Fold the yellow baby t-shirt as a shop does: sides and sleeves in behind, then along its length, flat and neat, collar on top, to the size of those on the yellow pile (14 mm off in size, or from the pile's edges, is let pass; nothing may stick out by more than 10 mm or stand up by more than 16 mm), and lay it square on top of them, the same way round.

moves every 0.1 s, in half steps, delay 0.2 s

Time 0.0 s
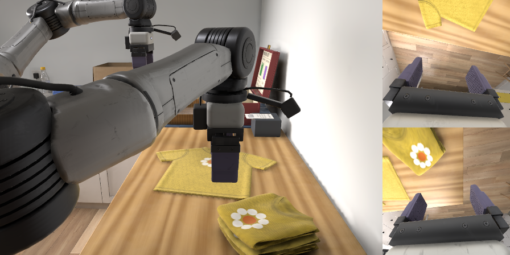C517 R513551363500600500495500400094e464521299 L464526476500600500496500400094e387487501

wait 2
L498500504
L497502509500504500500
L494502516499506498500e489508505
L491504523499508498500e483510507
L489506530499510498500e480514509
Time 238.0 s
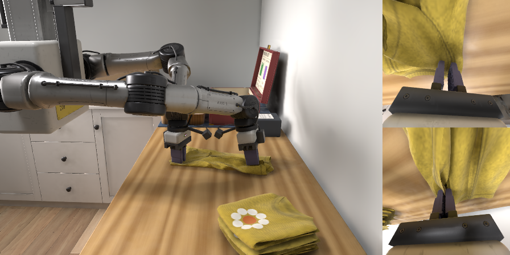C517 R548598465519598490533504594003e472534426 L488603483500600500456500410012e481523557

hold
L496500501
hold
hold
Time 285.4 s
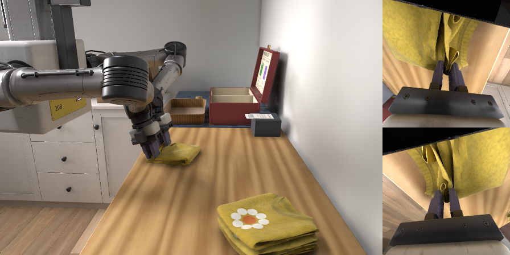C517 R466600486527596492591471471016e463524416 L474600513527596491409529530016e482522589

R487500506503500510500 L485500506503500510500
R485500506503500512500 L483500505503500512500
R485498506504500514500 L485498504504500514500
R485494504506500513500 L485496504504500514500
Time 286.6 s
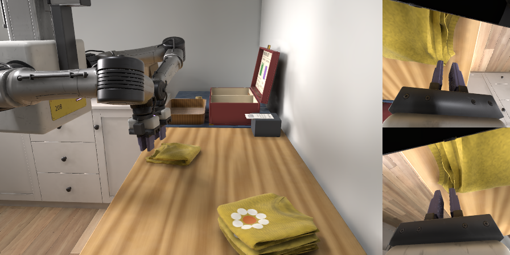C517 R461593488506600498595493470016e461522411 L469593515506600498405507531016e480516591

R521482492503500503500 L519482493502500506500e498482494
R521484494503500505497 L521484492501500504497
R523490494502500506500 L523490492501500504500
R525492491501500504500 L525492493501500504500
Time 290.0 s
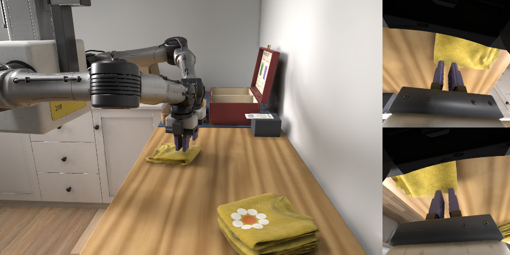C517 R492592479500600500595500470013e460525407 L500592505500600500405500531013e484518579

R508522498 L507524496
R504524501 L504524499
R502526501 L502524499
R502524499500500500497e501504504 L502524499
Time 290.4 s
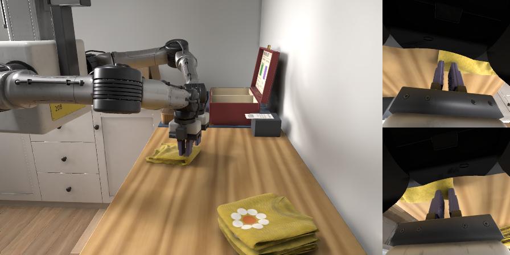C517 R494596479500600500595500470013e461529408 L502596503500600500405500531013e485521577

R501520498499500498496e503504503 L502522499
R500514500499500498509 L500516500500500500497
R500510500 L500508500500500500496
R500512500 L501510502500500500508
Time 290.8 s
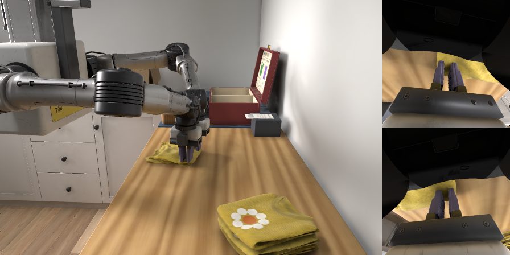C517 R494601479500600500595500470008e461530408 L503601503500600500405500531013e485522576

hold
R498502501 L500502500500500500504
R498498501 L498498501
R498494501 L498494501
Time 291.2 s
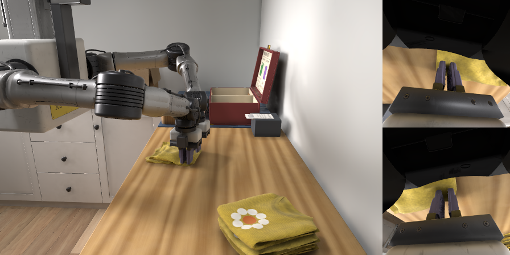C517 R495602479500600500595500470012e461531408 L503602503500600500405500531009e486523576

R498486501 L498486501
R498478501500500500503 L498478501
R496470501 L494470502
R490466503501500502508 L491466504500500500507
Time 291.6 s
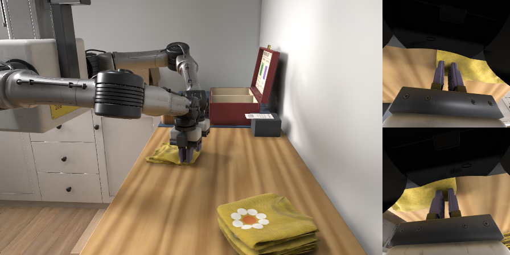C517 R494600479500600500595500470012e461529408 L502600503500600500405500531013e485522577

R481468505 L482468509
R471476508500500500512 L473476513500500500512
R463484508 L467484517
R459490509500500500506e498484499 L463490518500500500511
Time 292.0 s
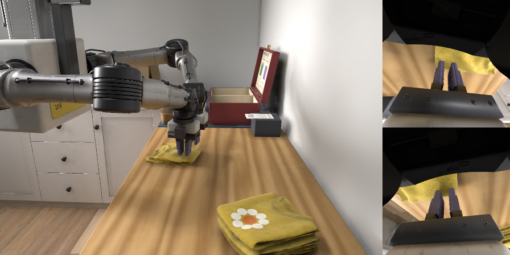C517 R492593479500600500595500470023e460526407 L500593505500600500405500531014e484518580

R461494510 L463494516e492490517
R461498510500500500506 L463498516500500500506e492490519
R461500510 L464500514e494490516
R461504510498500501503 L464506514501500502503
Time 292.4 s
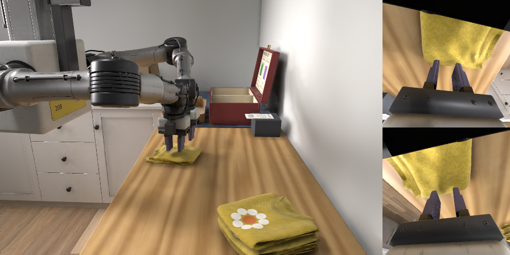C517 R483591481500600500595500470034e460523406 L492591508500600500405500531034e482516585

R467504509 L468504511
R475504507501500502500 L475504509
R485504504 L483504507
R490502503 L490502503
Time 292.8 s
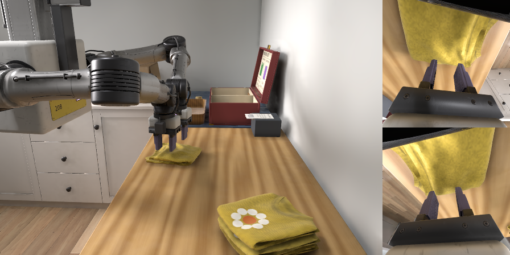C517 R476592483500600499595499470039e460523407 L485592511500600500405500531039e482516587

L496500501
hold
hold
R499500498 L501500496
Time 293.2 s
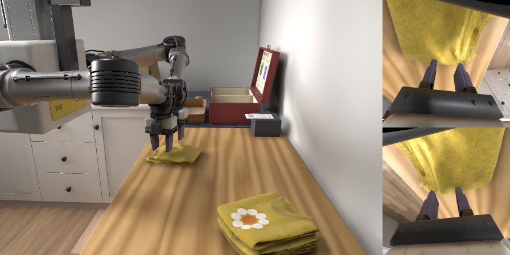C517 R474592484500600500595500469039e460524407 L483592511500600500405500531039e481516588

R499500490500502500500 L501500487500502500500 B499502504
R498500478500504500500 L500500477500504500500 B499504510
R494502470500506500500 L500502469500506500500 B500505515
R495500464500508500500 L501500463500508500500 B500506517
